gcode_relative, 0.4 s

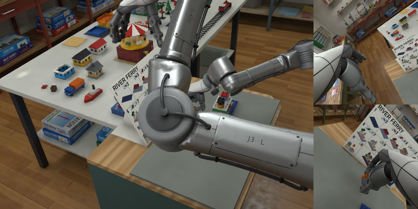R 634 -324 139, -3 -5 -100, 100 3 -3, 2, tips 18 38 122, 18 65 124, 7 48 68, -11 47 60. L 675 -5 599, 0 0 -100, -100 0 0, 104, tips 9 10 133, 25 -112 135, 6 -113 135, -11 -113 131. Base. Camera 293 661 957, 37 -71 -60, -90 -42 -6

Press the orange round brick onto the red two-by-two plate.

T1 G91 G1 X-47.2 Y-95.9 Z10.7 A-1.0 B0.9 C-0.8 S0.0
